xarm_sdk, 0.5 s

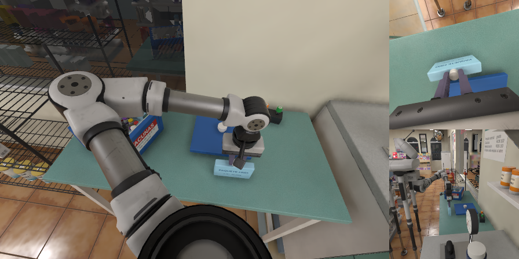R 546 -87 95, 0 0 -100, -2 100 0, 21. Base. Head 8 50. Camera 246 11 600, 64 9 -77, 14 -99 0
arm.set_servo_cartesian([546.2, -87.2, 94.5, -179.8, 0.0, -178.7])
arm.set_gripper_position(162)
base.move(0.0, 0.0, 0.0)
head.move(7.9, 50.1)

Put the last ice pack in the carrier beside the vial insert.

arm.set_servo_cartesian([550.6, -66.0, 139.1, -179.9, 0.0, -179.5])
arm.set_gripper_position(68)
base.move(0.1, 0.1, 0.0)
